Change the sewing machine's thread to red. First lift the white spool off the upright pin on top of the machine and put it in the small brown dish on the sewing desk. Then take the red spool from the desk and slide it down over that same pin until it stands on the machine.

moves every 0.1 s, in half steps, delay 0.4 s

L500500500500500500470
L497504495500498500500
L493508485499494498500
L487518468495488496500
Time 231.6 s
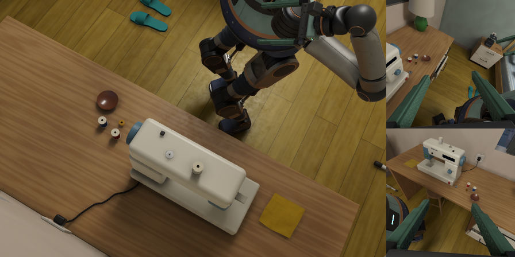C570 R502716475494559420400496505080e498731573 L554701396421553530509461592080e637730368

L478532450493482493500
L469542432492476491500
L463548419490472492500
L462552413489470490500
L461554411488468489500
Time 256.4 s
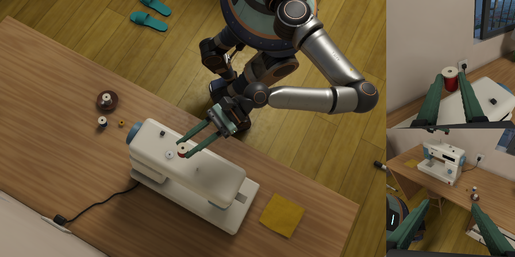C570 R502716475494559420400496505080e498731573 L507732318422530445443502582028e624721357

L502522499
L498514501
hold
L500500500
hold
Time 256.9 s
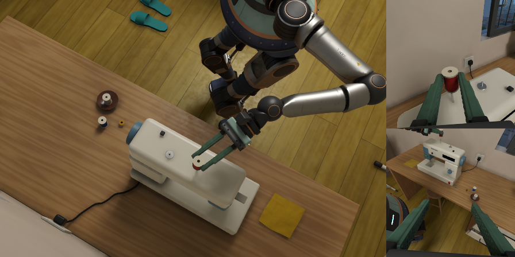C570 R502716475494559420400496505080e498731573 L515739312422529444442500581028e631722362

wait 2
L502504499
L503510498
L503514498
L502516499
L500510500
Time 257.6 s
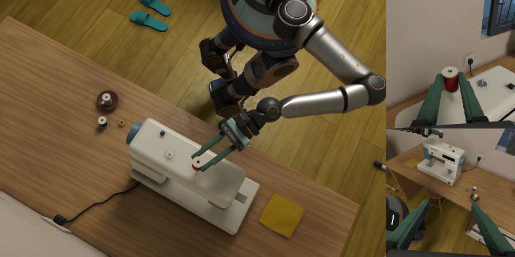C570 R502716475494559420400496505080e498731573 L515741312422529444442501581028e631723362

L498504501
hold
hold
L500510500
L500518500
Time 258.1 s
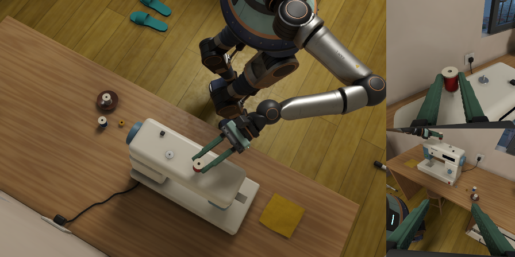C570 R502716475494559420400496505080e498731573 L516744312422529444442501581028e631724362

L500526500
L500532500e504526502
L500528500498502501500e502532503
L500518500e502524503
L501510502
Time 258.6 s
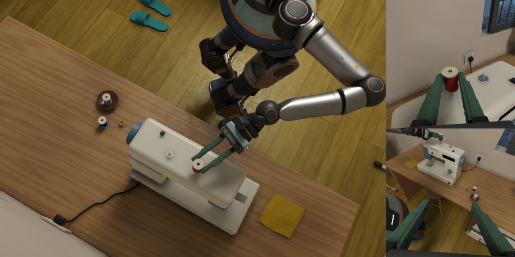C570 R502716475494559420400496505080e498731573 L516747312422529444442501581028e631726362

hold
L500502500502500499500
L500502500
hold
L500502500500500500515
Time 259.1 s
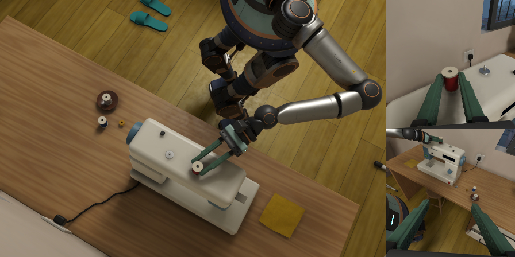C570 R502716475494559420400496505080e498731573 L516752312422528444442501582028e632731362

hold
hold
hold
L501498502500500500537
L505496504
